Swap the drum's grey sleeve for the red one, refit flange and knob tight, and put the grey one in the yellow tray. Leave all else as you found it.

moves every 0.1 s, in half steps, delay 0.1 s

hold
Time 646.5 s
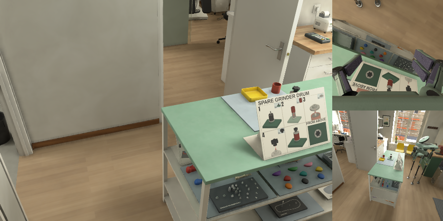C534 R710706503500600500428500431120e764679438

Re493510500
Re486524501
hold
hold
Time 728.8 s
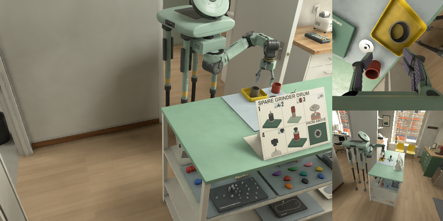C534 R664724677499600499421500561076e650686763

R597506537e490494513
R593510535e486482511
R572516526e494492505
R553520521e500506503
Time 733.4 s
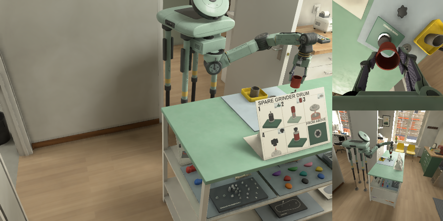C534 R693701634500600501421499561052e659672710

hold
hold
hold
R501518502e502500506
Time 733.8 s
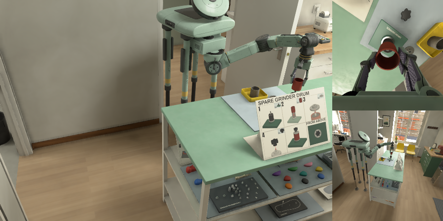C534 R693702632500600500421500561052e659673710

R501536502
R501544502
R501538502
R500532500
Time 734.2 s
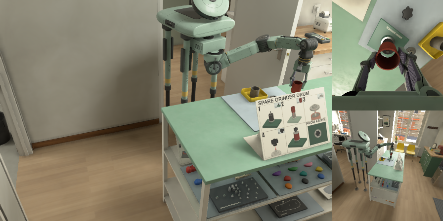C534 R693710633500600500421500561052e661675712

R500528500
R500534500
R502548499
R502554499e508518511
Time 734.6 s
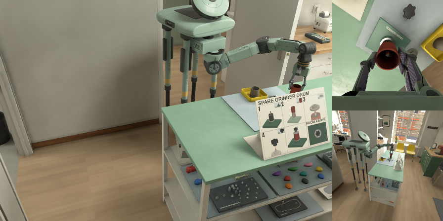C534 R693716633500600500421500561053e662679714

R500548500
R501540502
R500530500
R500514500
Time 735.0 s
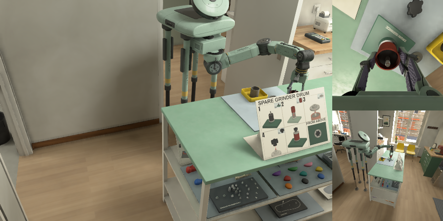C534 R693726633500600500421500561053e664682716

hold
hold
R502502499500500500514
hold
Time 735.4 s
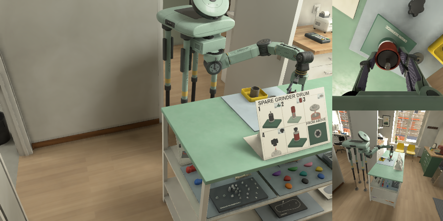C534 R693726632500600500421500561057e664683716

R500502500
hold
hold
hold
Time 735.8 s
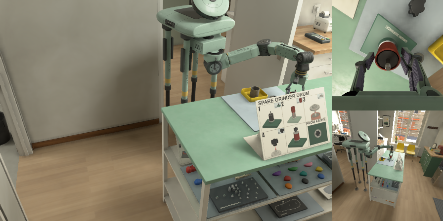C534 R693727633500600500421500561068e664683716

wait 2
R500472500
R500444500
R500422500e484462482
R497418502500500500478e481458484
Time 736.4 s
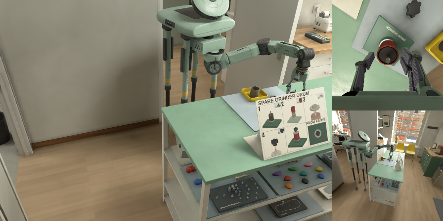C534 R693717633500600500421500561068e662679714

R488438521
R478464544
R466490568
R458510581e490496594
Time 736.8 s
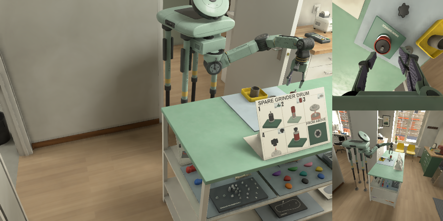C534 R688708643501600500421501561046e660674722

R456532582
R458548578
R463566567
R470580557501500502500e492534570
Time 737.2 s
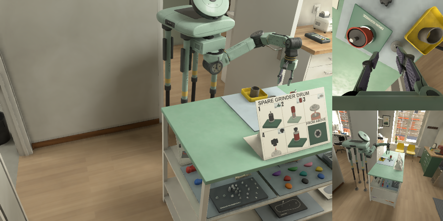C534 R680719658501600500421501561046e657677741

R478590541e496538552
R486594528e501540539
R492578513e505536521
R496556505e504524512
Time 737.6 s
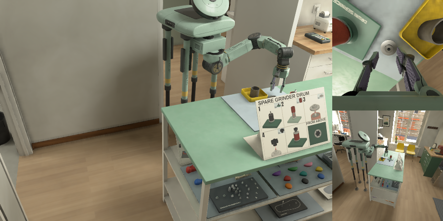C534 R677736663500600500421500561046e657685750

R497532502
hold
hold
hold
R502514499
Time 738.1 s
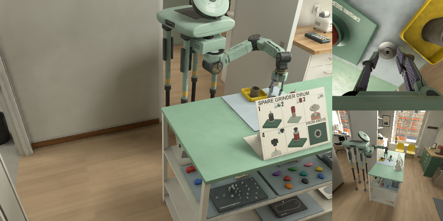C534 R677739663500600500421500561046e657687751

R502528499
R500530500
R500520500
hold
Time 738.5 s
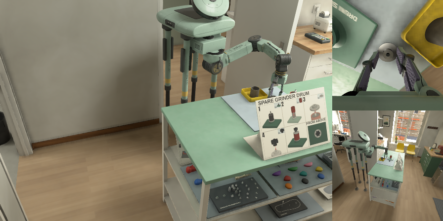C534 R677743663500600500421500561046e658689751

R500502500
hold
R500500500500500500468
hold
hold
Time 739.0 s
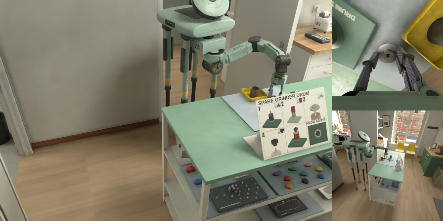C534 R677744663500600500421500561045e658690751

hold
hold
hold
hold
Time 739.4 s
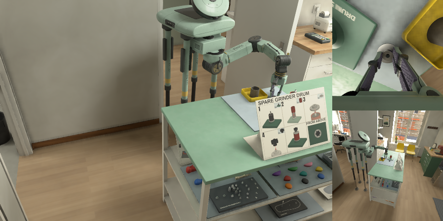C534 R677744663500600500421500561026e658690751

hold
hold
hold
hold
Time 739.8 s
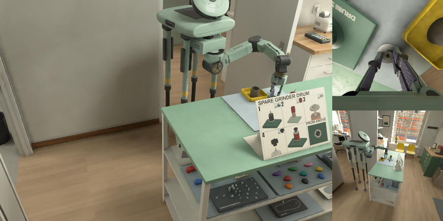C534 R677744663500600500421500561026e658690751

hold
R500486500
R500468500
R504438495
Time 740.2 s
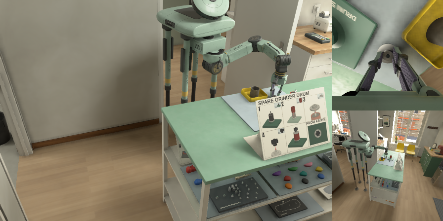C534 R677740663500600500421500561025e658688751

R508410487e493456478
R516398471e497450460
R522398456e502450442
R532410439e507458422
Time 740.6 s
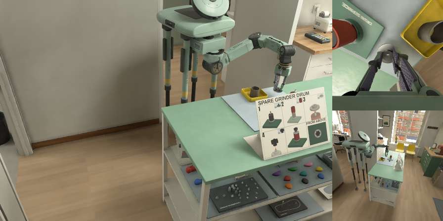C534 R681720656500600500421500561025e658679743

R538422427e508464410
R543434416e508472397
R546450414e506482394
R543472421e505492402
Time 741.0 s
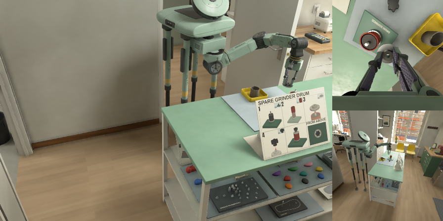C534 R688708641499600500421499561025e659674722

R537496435e503502423
R523510461
R509518486
R502514499
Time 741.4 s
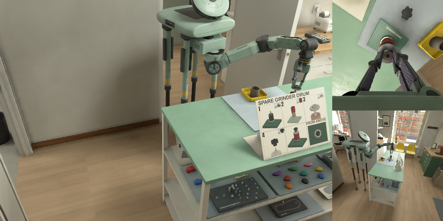C534 R693708632500600500421500561025e660674712

hold
hold
hold
R498502501
R498506501
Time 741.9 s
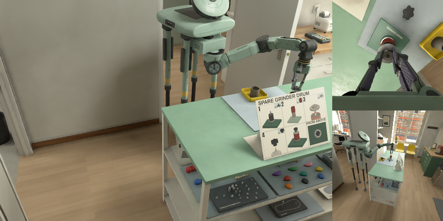C534 R693709632500600500421500561025e660675712

R500508500
R500506500
R500506500
R500506500
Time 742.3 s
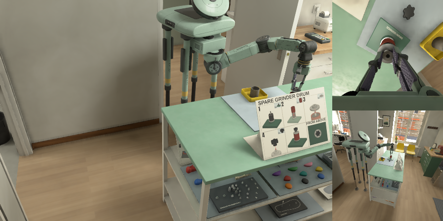C534 R693711632500600500421500561025e661676713

R500504500
hold
hold
R500512500
